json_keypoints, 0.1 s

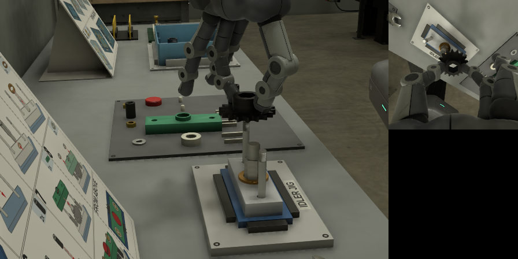R 392 273 1015, 0 0 -100, 74 -67 0, 32, tips 0 -29 175, 30 95 176, 0 26 178, -30 103 174. Camera 372 994 1231, 12 -93 -35, -99 -12 -2
{"arm": {"points": [391.7, 273.3, 1135.1, 372.5, 290.5, 1015.0, 411.1, 255.4, 1015.1], "thumb": [0.0, -29.3, 175.0], "index": [30.3, 95.1, 176.4], "middle": [0.0, 26.1, 177.6], "ring": [-30.3, 102.6, 173.6]}}

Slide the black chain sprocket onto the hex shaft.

{"arm": {"points": [383.2, 302.3, 1124.7, 368.6, 314.4, 1004.7, 397.2, 289.8, 1004.7], "thumb": [0.0, 0.1, 162.6], "index": [30.3, 95.7, 175.9], "middle": [0.0, -18.3, 154.4], "ring": [-30.3, 108.4, 170.3]}}
